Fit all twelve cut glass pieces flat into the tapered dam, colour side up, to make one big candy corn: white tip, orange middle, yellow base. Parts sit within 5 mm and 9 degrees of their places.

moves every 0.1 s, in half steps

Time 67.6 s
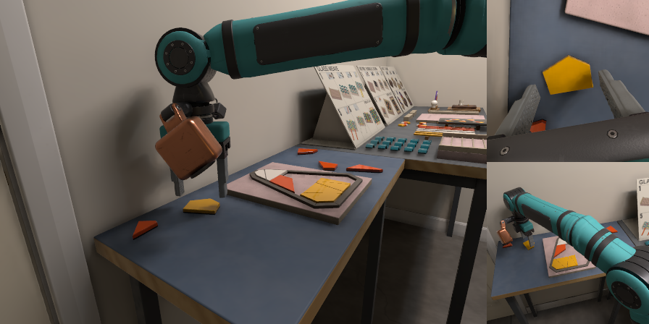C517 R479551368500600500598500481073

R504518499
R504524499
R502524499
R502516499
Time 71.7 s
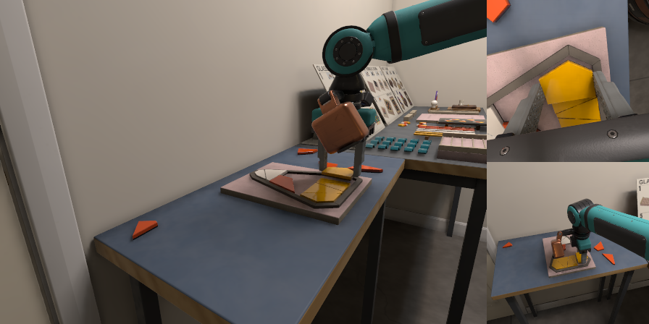C517 R549550388500600501580501440060

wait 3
R504500499500502500500
R504504499
R504508499
R502510499
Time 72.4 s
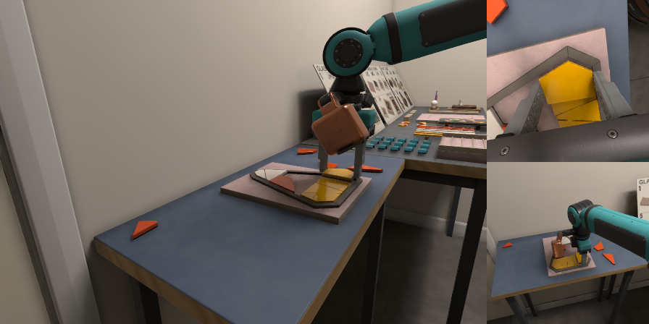C517 R549551388500600501579501439060

R502508499
hold
R504500499
hold
hold
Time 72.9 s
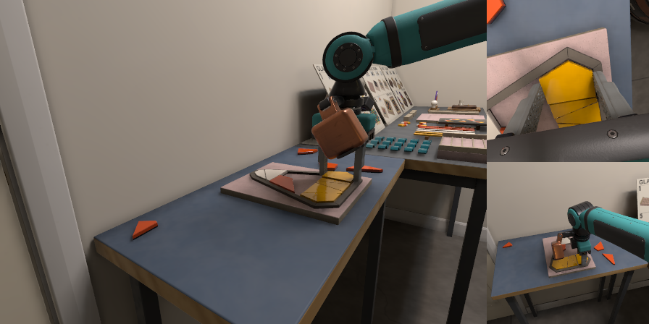C517 R549552388500600501579501439060

hold
R504498499500500500510
R504498499501500502506
hold
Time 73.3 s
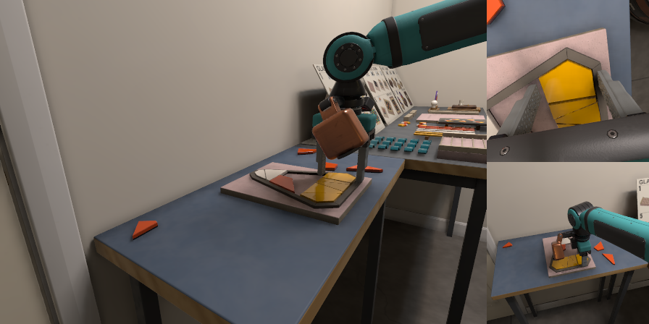C517 R549552388500600502579501439066

hold
hold
hold
R502482501500500500504
R501470504
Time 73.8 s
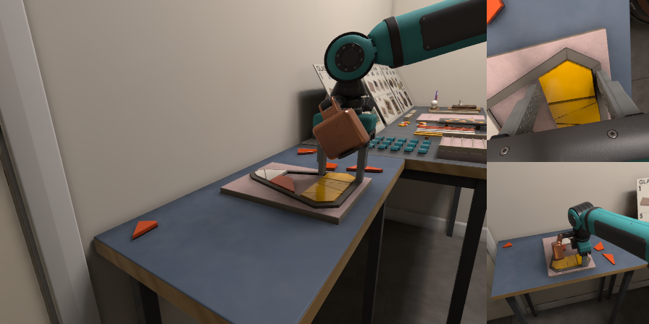C517 R549552388500600502579501439070

R502468520502496499500
R503478541506492498500
R502490572510488497500
R503494599513484496500
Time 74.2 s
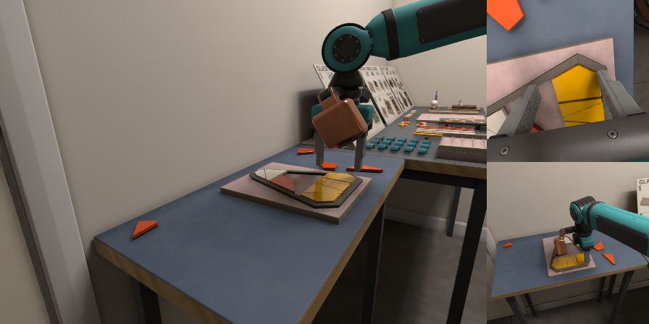C517 R549548393500600504581502442070

R501496620517482493500
R503496634519480493500
R503498641519478493500
R503496643519478493500
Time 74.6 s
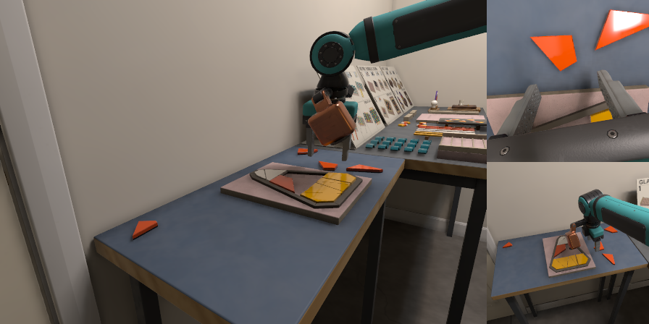C517 R549548414503599513587504452070

R502496645521478492500
R502496645520478490500
R502496645520478490500
R503496641520478490500
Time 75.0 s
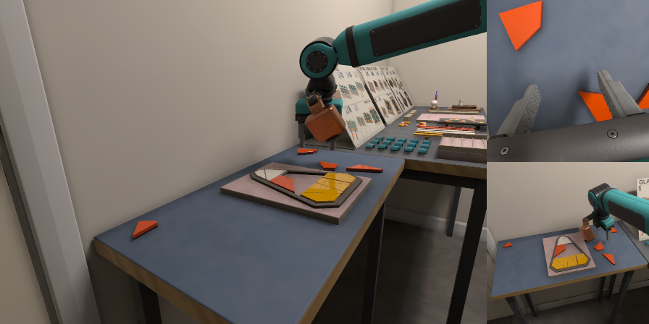C517 R549548438506597524593503464070

R504498632518480491500
R504500617518482491500
R501504593514486492500
R501506568510490493500
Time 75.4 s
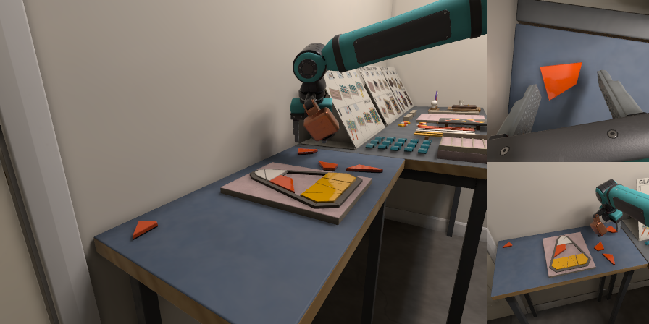C517 R549548457507594532596502473070

R501508539
R502508522
hold
hold
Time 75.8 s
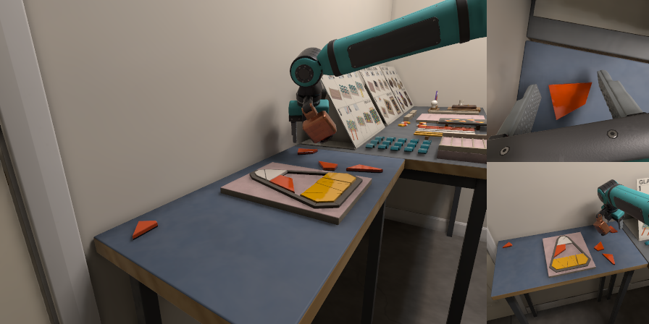C517 R549550464509593536597500476070

hold
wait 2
R502508499502500499500
R504520499
R504526499
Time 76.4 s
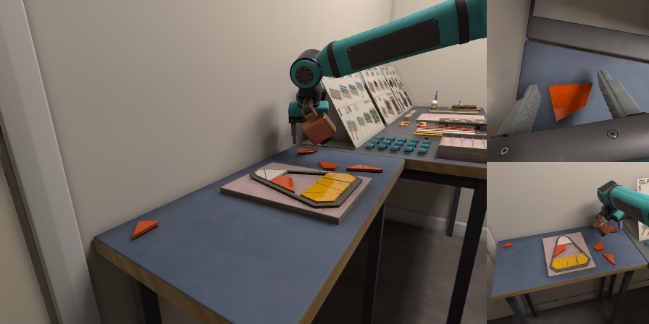C517 R549551464509593536597500476070

R504526499
R502516501
R502510499
R502504499
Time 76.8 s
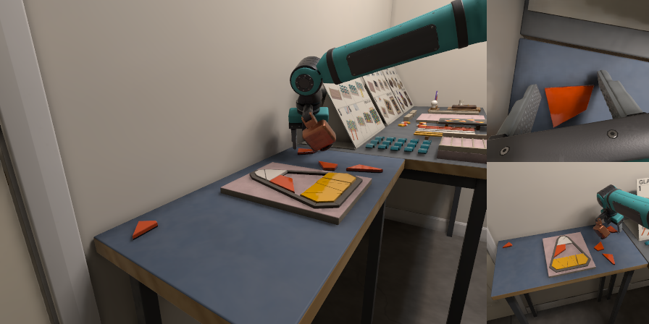C517 R549555464509593537597500476070

hold
hold
hold
R502498501500500500460
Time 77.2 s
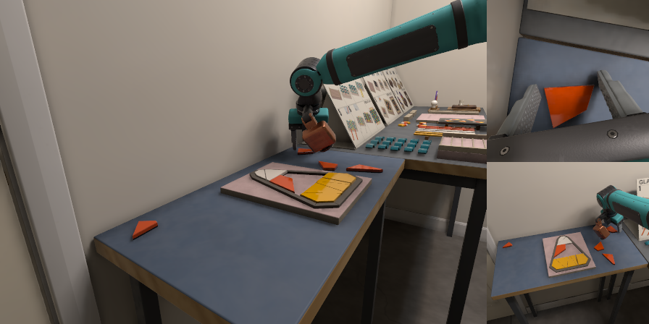C517 R549556464509593537597500476070

R502498501500500500460
R502498499500500500460
R502498499501500502490
R502498499501500502490
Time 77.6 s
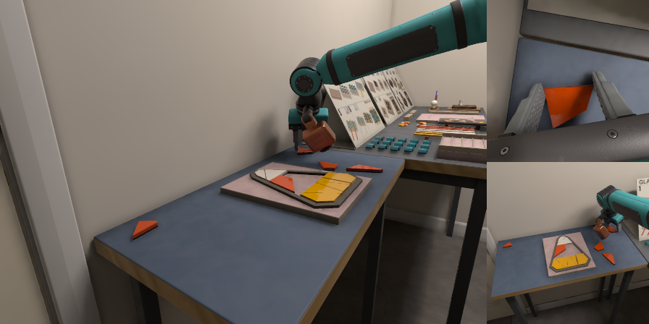C517 R549556464509593537597500476059

R502498499501500502490
R504498499500500500500
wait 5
R502480499
R501464496
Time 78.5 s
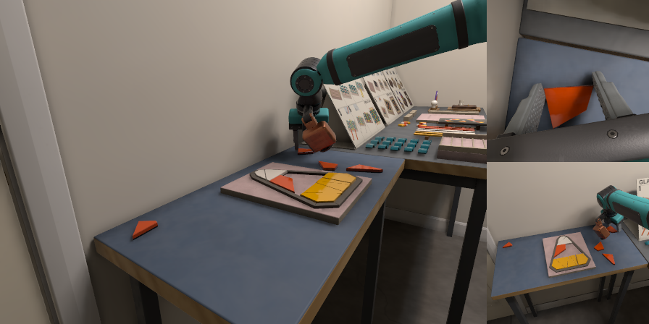C517 R549556464509593537597500476059

R498450480
R494452458
R489462426500498500500
R486474398500496500500
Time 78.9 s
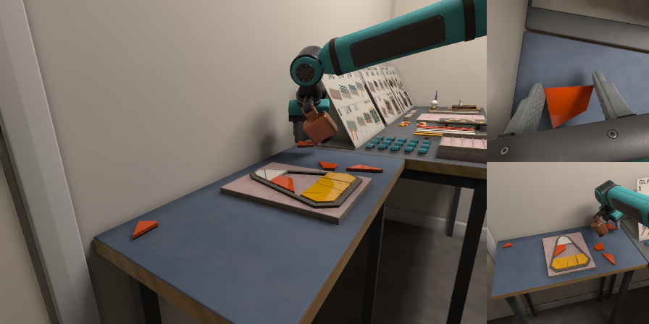C517 R548548458509593537597500477059

R481484374
R478492363500496500500
R478496357498496501500
R475498353498494501500
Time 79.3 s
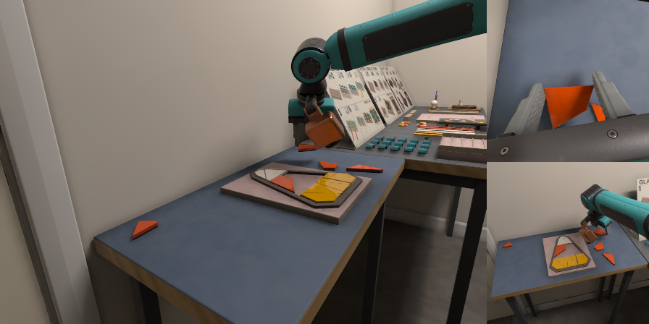C517 R544547437508592538598500479059

R477498353
R477498353498496501500
R478500365498496501500
R480502379
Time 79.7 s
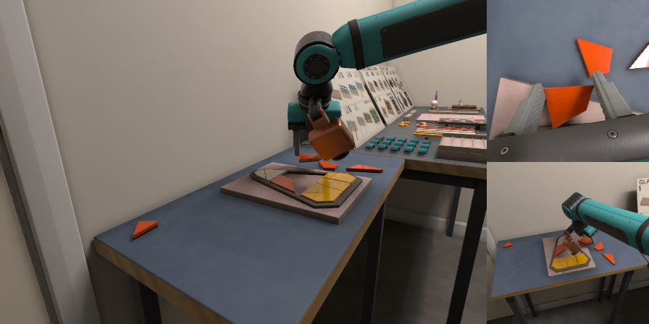C517 R540547413507592538598500481059

R486504406
R490506430498498501500
R496508457
R497508476
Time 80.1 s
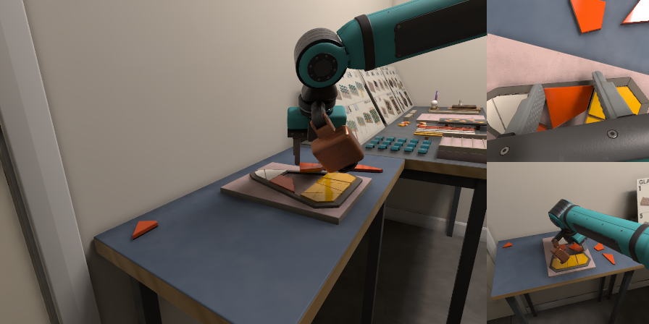C517 R538548400507592537599500483059

R501506489
R501502498
hold
hold
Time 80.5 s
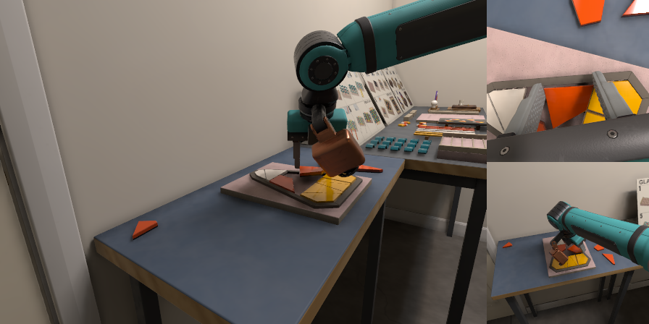C517 R538549398507593537599500483059

hold
R502498499
R502500499
R502506499
R504508499
R506508500
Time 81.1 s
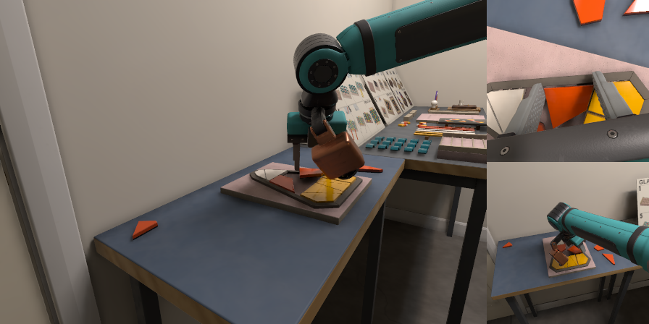C517 R538551398507593537599500483059

R509502502
R509498502
hold
hold
hold
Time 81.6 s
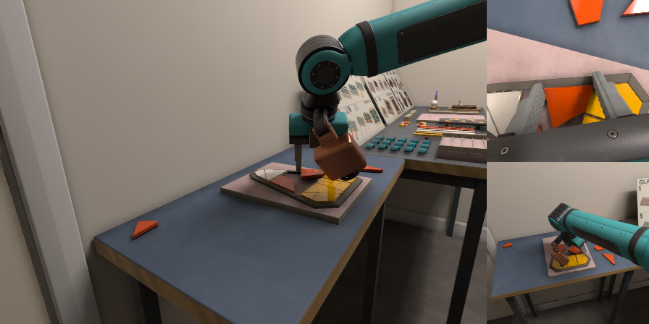C517 R538551399507593537599500483059

R502498501500498500510
R502498501500498500506
hold
hold
hold
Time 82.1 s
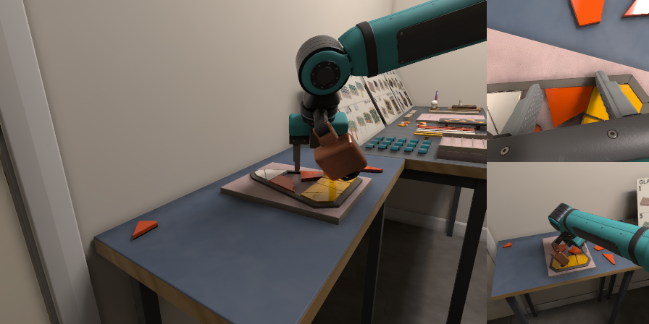C517 R538551399506593537599500484065

hold
R502484499
R499472496
R484472488501498502500
R467482478501496502500
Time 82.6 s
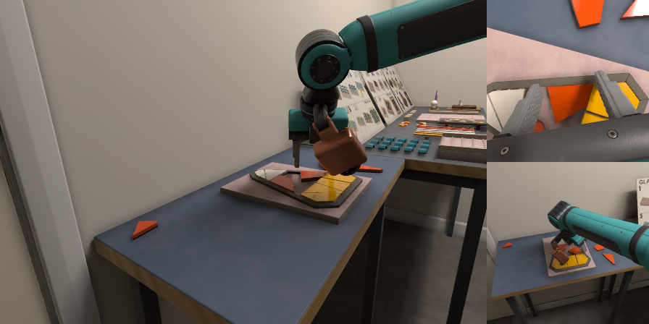C517 R538548398506593537599500484065

R438494464500492500500
R413496450500490500500
R392496435500488500500
R380498430501486502500
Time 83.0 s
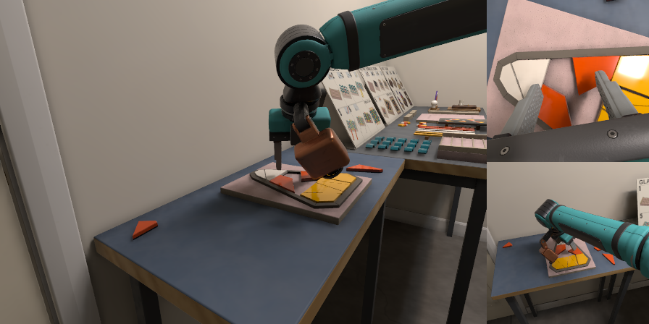C517 R525547391504593537599500489065

R375498427501484502500
R373498426501484502500
R373496426500484500500
R373496426500484500500
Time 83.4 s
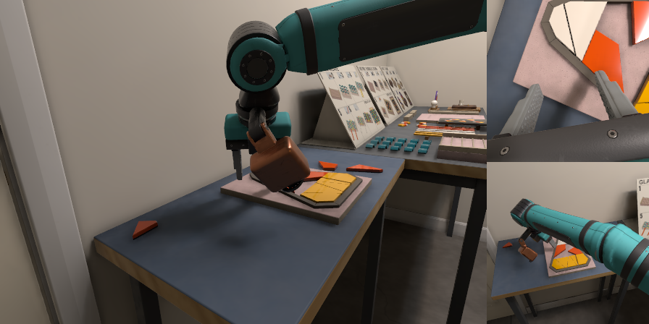C517 R503547379501592538600500498065

R373496426500484500500
R373498428501484502500
R373498426501484502500
R375498427501484502500
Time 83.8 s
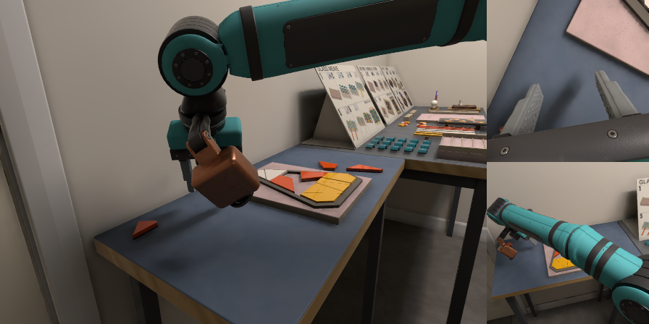C517 R484547368498592538600500505065

R383498431501486502500
R398500440502488501500
R420504454502490501500
R443506466502492501500
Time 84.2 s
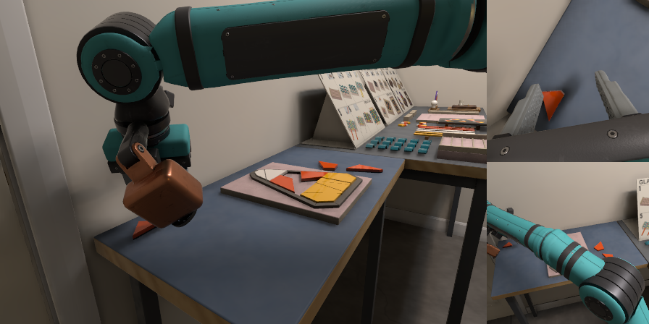C517 R463548356495592538599500514065

R467508480
R482508488
hold
hold
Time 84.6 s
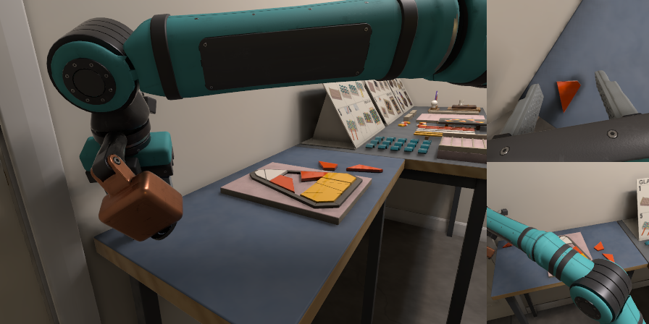C517 R459550354494592539599500516065

hold
R504498499
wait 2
R502508501500500500479
R502518501
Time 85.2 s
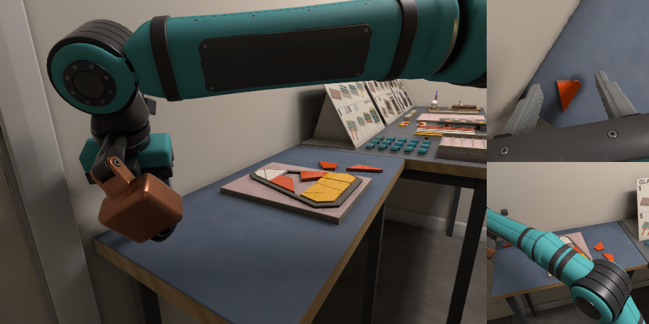C517 R459550353494592539599500516054

R502526501
R502524499
R502516499
R502510499
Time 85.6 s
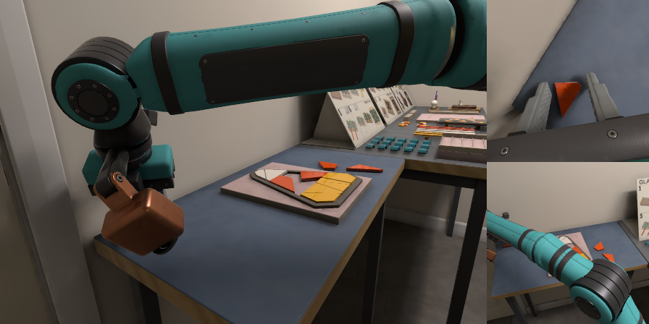C517 R458555354494592539599500516044

hold
hold
hold
R504496499498498501460
R504498499498498501460
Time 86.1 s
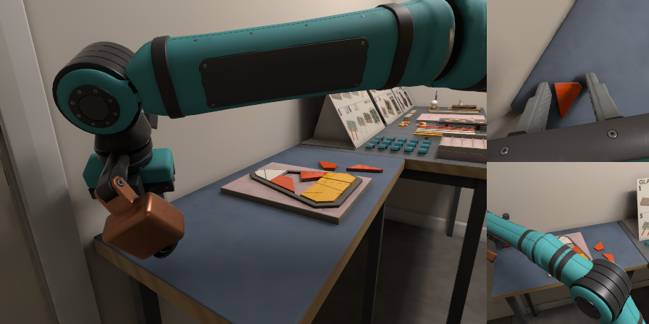C517 R458556354494592539599500516044

R504496499500500500460
R502496499500500500490
R502496499500500500490
R502496501500500500490
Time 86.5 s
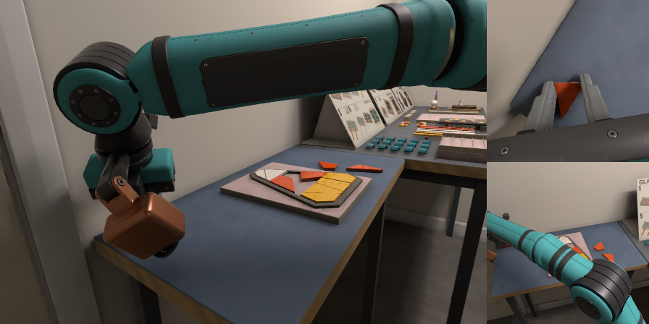C517 R458556354494592538599500516031

hold
hold
hold
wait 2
R504480499
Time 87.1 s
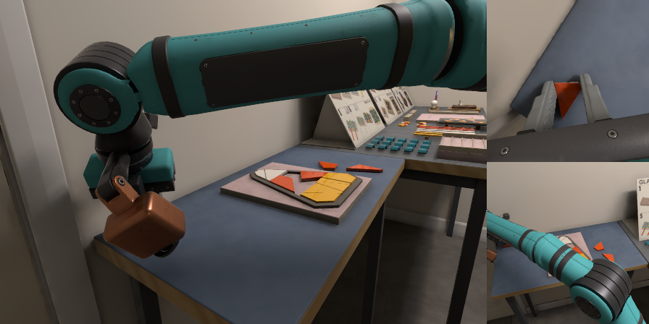C517 R458556354494592538599500516031

R506462498500504500500
R513450496500514500500
R524452495500530500500
R540464493500550500500
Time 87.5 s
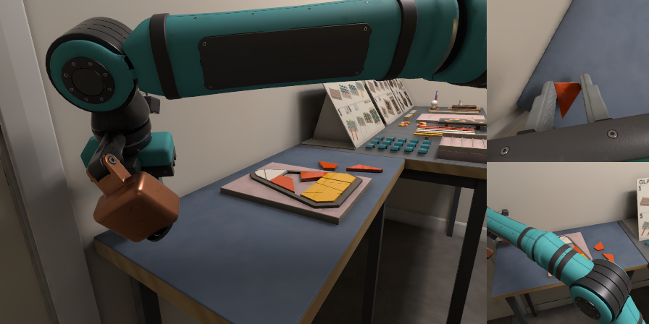C517 R461549353497592539600500506031

R554474491500570500500
R567486487500586500500
R573492487500596500500
R578496490499600498500
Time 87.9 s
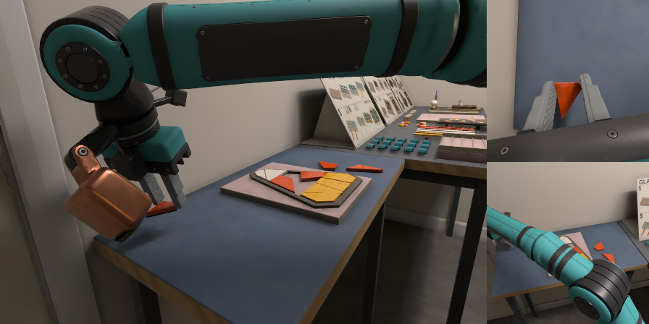C517 R471547351515592535591501459031

R579496492499600498500
R579496494499602498500
R580496496499602498500
R580496502500602500500
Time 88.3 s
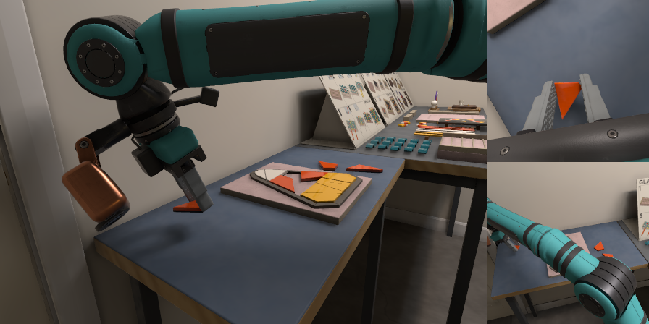C517 R484547350533592521553500415031

R581496506500602500500
R579496509500602500500
R579496513498602501500
R576496518498600501500
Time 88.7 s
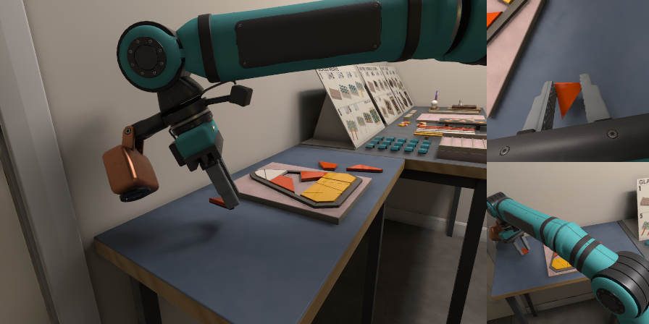C517 R496547352539592499497500400031

R574496527500600500500
R571496532500602500500
R567496537500602500500
R564496544500602500500
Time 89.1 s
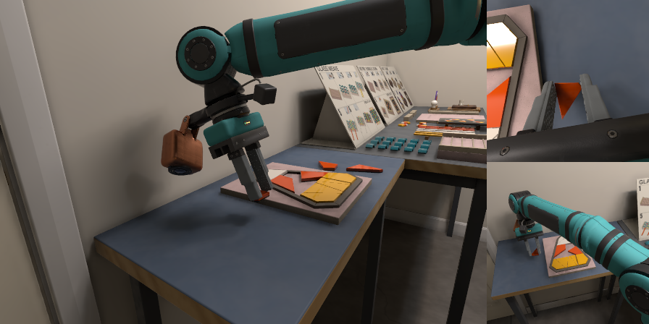C517 R508547357532592477442500419031

R560496550500600500500
R557496553500600500500
R553496556500600500500
R552496558500602500500
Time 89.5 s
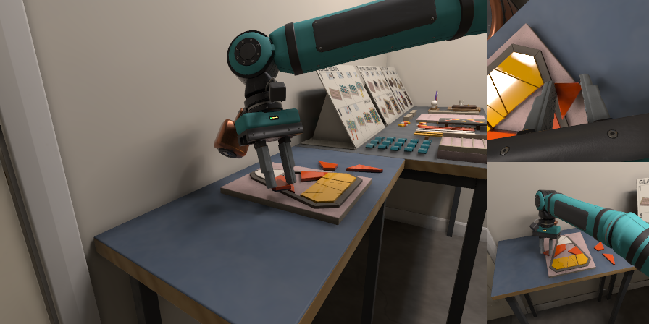C517 R516547365517592464410500457031

R549496561500602500500
R549496561500602500500
R547498562502600499500
R545498556502592499500
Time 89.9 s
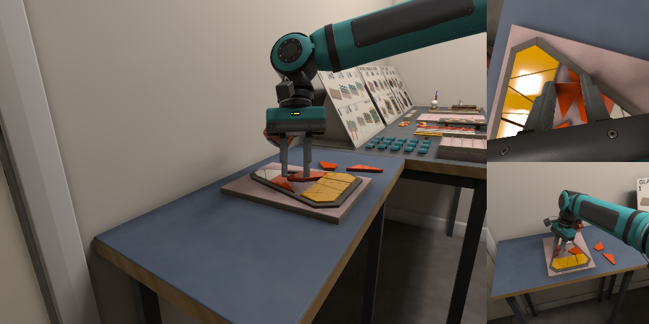C517 R524547375494592460401500515031

R541500549502582499500
R534504538502564501500
R526508526502548501500
R517510516502528499500
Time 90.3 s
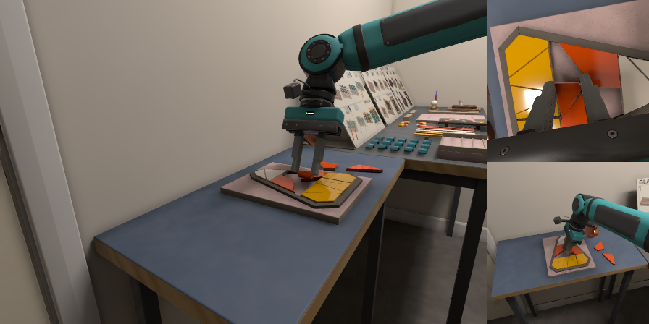C517 R530548383478592467417500556031

R510508507500516500500
hold
R504500501
hold
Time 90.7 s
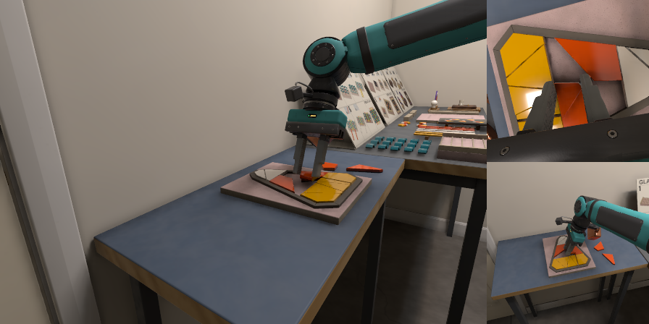C517 R530549383476592468420500560031

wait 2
R502498499
R502498499500502500500
R500500500502504499500
R502504499
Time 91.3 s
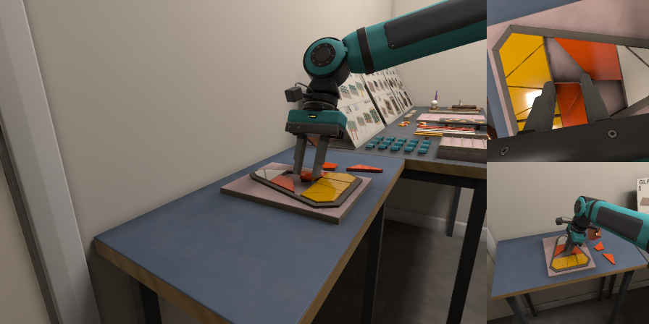C517 R530549383476592469421500561031

R502508499
R504508501
R507504502
R509500502
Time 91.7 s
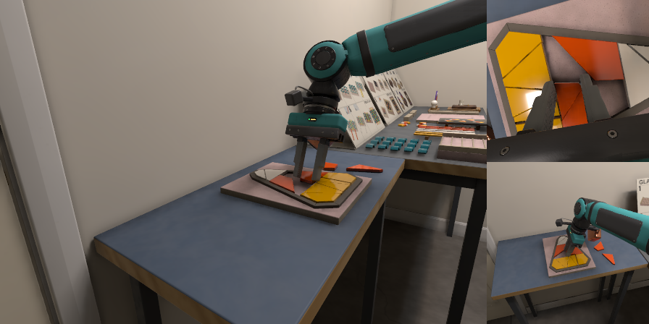C517 R530551383476592469421500561031

R507498502
hold
hold
R502496501500500500510
R502496501500500500506
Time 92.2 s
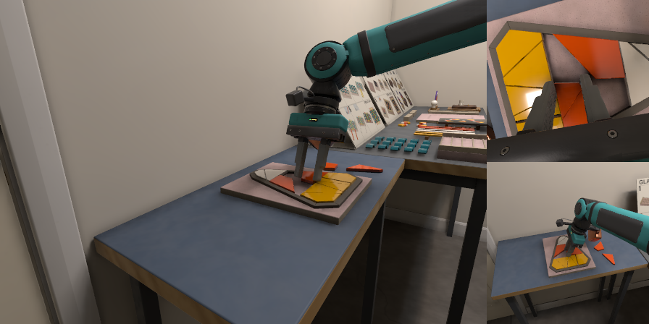C517 R531551384476592469421500561037

hold
hold
hold
hold
R504484499
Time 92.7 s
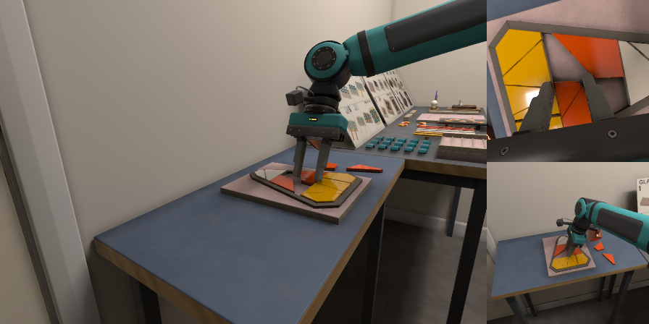C517 R531551384476592469421500561037

R504474501501498502500
R512472507505488503500
R520484513510476506500
R534494524519458507500
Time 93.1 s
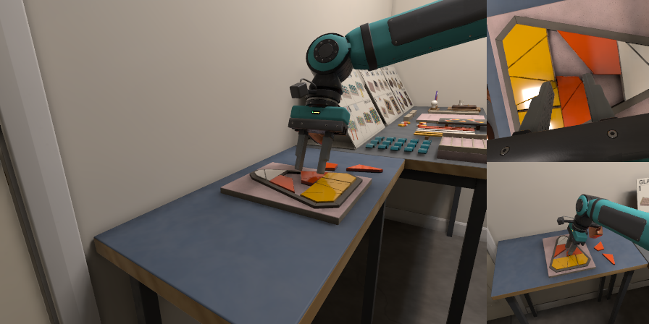C517 R533548385477593470416497555037

R547498532524442510500
R558498542528430511500
R563498547530422510500
R564498550529418508500
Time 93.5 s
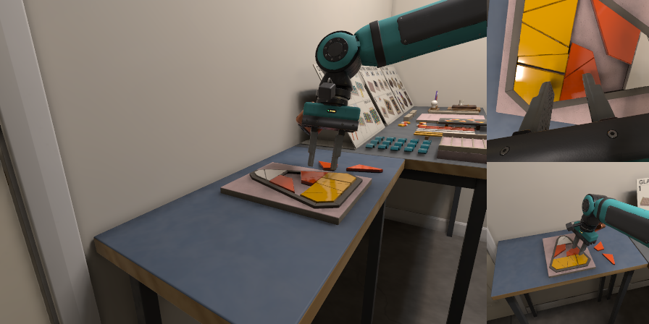C517 R542548392482596477402486516037

R566498548529414506500
R566498550528414504500
R566500550526414503500
R566498550525414501500
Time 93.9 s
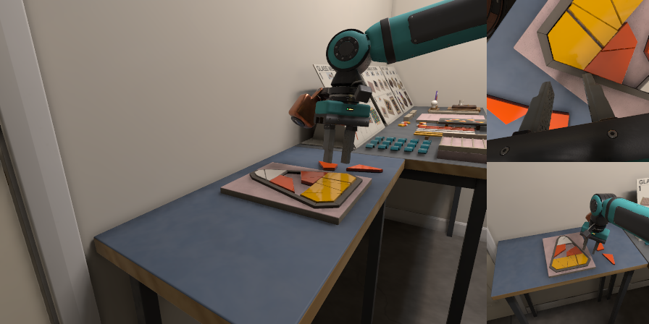C517 R552548400489598485408484465037

R566498548523412500500
R566498548522412498500
R566498548520412496500
R561500545519418495500
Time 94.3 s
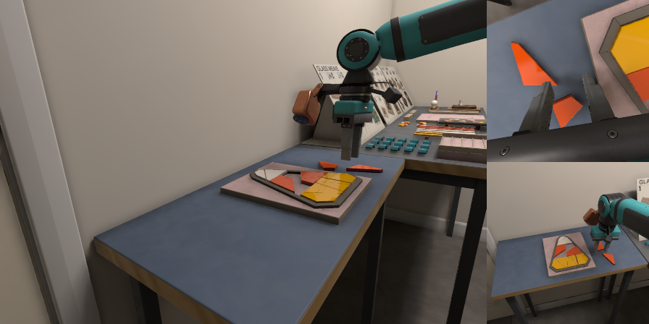C517 R563548408495600493437492423037

R555500540515428494500
R542504532511444495500
R531508522507458496500
R520512513505474496500
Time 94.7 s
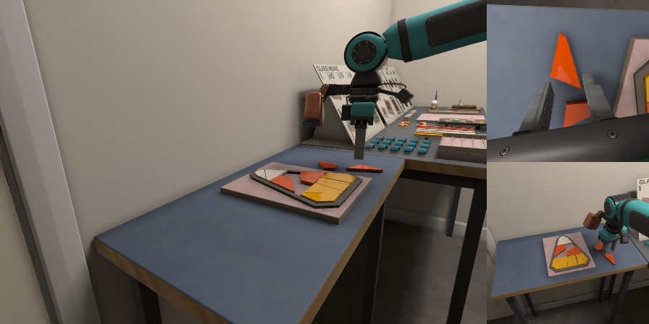C517 R569549413499600499465499406037

R512510507
R507506502
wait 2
R502498499
hold
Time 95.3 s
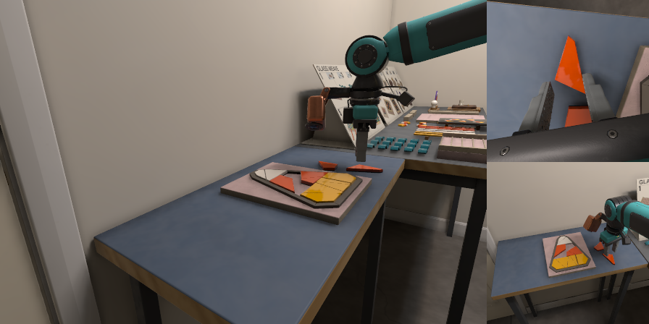C517 R570551414500600500468500405037

hold
hold
R502508499501498502511
R504518499
R504526499
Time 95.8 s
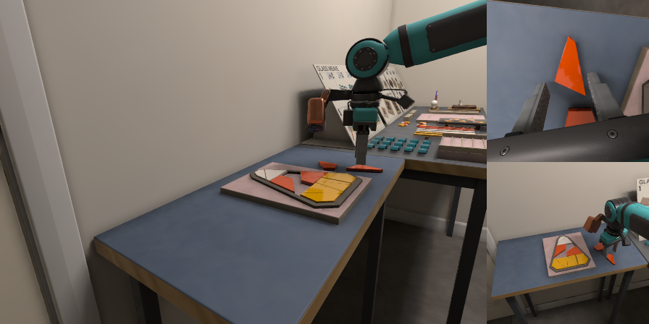C517 R570553414500600500469500405048

R504524499500498500500
R502518499
R502512499
hold
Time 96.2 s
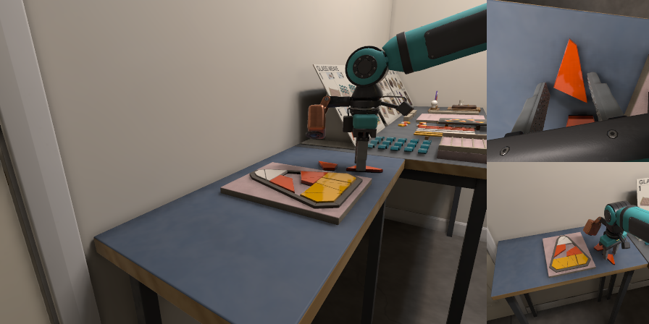C517 R570556414500600500469500405048

hold
hold
R502498499500500500460
R501498498500500500460
R501498498500500500461
